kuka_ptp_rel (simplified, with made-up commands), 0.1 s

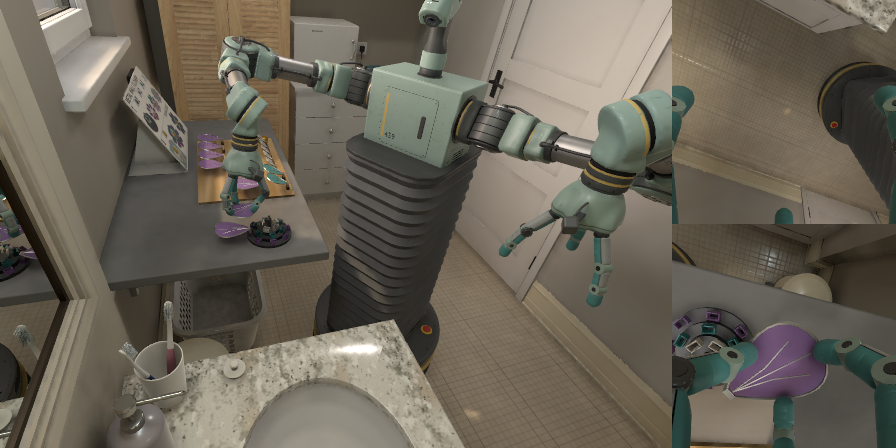R joints 105 37 -108 102 -114 87 -95, 541 -175 142, 17 3 -98, 68 -72 10, 52, tips 0 -32 146, 31 17 146, -30 17 146. L joints 115 79 -88 104 -141 150 -100, 373 478 275, 0 0 -100, 40 -91 0, 142, tips 0 82 147, 71 -41 147, -71 -41 147. Torso joints 348. Base. Camera 985 470 645, -65 -50 -58, -65 75 9

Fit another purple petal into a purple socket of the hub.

R: PTP_REL {A1 -1.44, A2 -0.45, A3 -0.32, A4 -0.31, A5 -1.01, A6 -1.19, A7 0.87}
R: GRIP(37.4)
L: PTP_REL {A1 0.02, A2 -0.01, A3 0.01, A4 0.06, A5 -0.01, A6 0.04, A7 0.04}
